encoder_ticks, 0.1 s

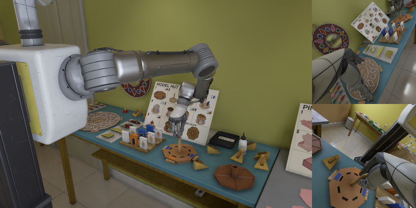R joints 82 47 -117 66 -47 83 25, 561 -266 116, 0 -1 -100, -99 12 0, 8, tips 16 35 134, 26 60 135, 6 58 134, -11 46 61. L joints 99 101 -135 130 56 -14 30, 498 403 222, 0 0 -100, -82 57 -1, 104, tips 9 10 133, 25 -112 135, 6 -113 135, -11 -113 131. Torso joints 773. Base. Camera -396 -705 650, 81 48 -33, 50 -86 -3
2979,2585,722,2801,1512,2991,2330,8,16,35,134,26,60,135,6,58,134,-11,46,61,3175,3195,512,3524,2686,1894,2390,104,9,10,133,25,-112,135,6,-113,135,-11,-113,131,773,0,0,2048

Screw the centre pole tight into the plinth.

2945,2656,741,2842,1629,2878,2526,0,16,47,130,24,54,133,6,56,133,-11,46,61,3179,3196,510,3525,2690,1892,2386,104,9,10,133,25,-112,135,6,-113,135,-11,-113,131,773,0,0,2048
